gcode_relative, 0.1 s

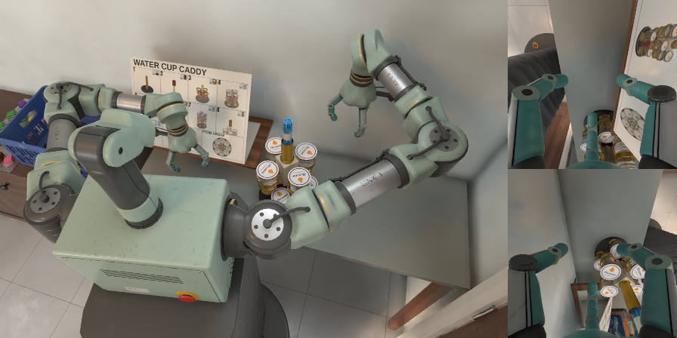R 476 -411 1108, 0 0 -100, -73 68 0, 81, tips 0 -49 147, 42 24 147, -42 24 146. L 405 87 967, 0 0 -100, 94 33 0, 82, tips 0 49 146, 42 -24 146, -43 -25 146. Base. Camera -232 -266 1859, 56 13 -82, 12 -99 -7

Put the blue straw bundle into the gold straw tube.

M2
